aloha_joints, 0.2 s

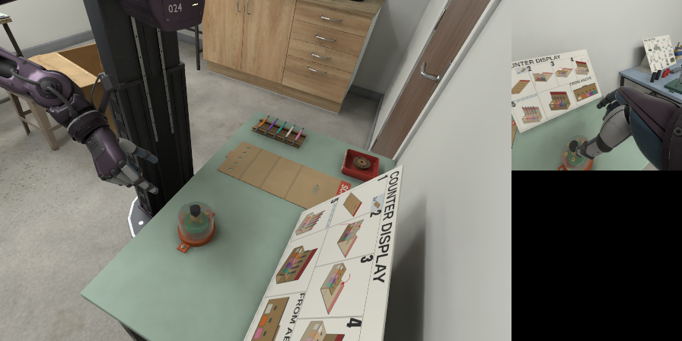R joints -66 68 30 131 6 -25 121, 362 -308 219, 42 57 -71, 80 -60 0, 47, tips 13 -1 104, 13 79 105, 5 36 63, -8 34 55, -18 32 50. Torso joints 758. Base. Camera 709 -490 598, -39 60 -70, 78 62 10
[-1.150, 1.188, 0.524, 2.291, 0.104, -0.442, 2.108, 0.58, 0.013, -0.001, 0.104, 0.013, 0.079, 0.105, 0.005, 0.036, 0.063, -0.008, 0.034, 0.055, -0.018, 0.032, 0.050, 0.758, 0.000, 0.000, 0.000]

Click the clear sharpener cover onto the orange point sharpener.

[-1.152, 1.180, 0.534, 2.291, 0.125, -0.437, 2.084, 0.58, 0.013, -0.001, 0.104, 0.013, 0.080, 0.105, 0.005, 0.037, 0.062, -0.009, 0.034, 0.055, -0.018, 0.032, 0.050, 0.757, 0.000, 0.000, 0.000]
